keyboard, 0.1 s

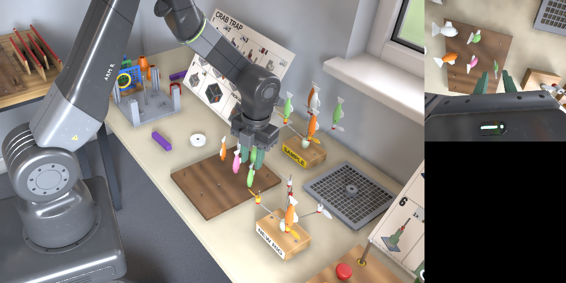R 108 674 742, 0 100 -1, 78 0 -62, 32. Base. Camera 1548, 1 64 77, 100 -1 0

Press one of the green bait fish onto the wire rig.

> f9
